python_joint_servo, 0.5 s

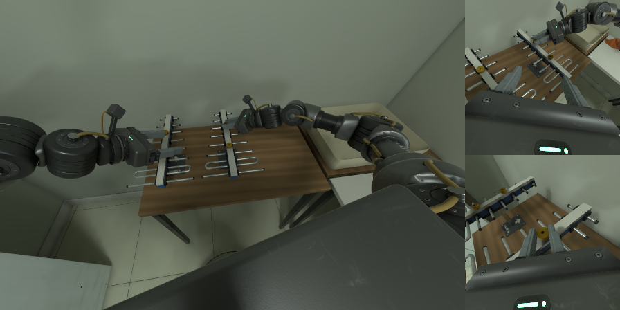R joints 54 49 -66 98 -26 -7 -113, 644 -195 186, 59 65 -47, 74 -67 0, 24. L joints 67 36 -56 130 -60 -22 -78, 488 35 321, 37 -76 -53, -90 -44 0, 80. Torso joints 796. Base. Head -21 53. Camera 120 -26 684, 57 -21 -80, -35 -94 0
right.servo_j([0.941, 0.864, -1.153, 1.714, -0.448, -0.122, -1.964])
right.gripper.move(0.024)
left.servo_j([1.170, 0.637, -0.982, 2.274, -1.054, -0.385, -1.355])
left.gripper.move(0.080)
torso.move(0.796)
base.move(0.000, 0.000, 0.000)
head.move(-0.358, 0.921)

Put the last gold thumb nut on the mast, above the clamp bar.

right.servo_j([0.940, 0.863, -1.153, 1.712, -0.447, -0.122, -1.966])
right.gripper.move(0.000)
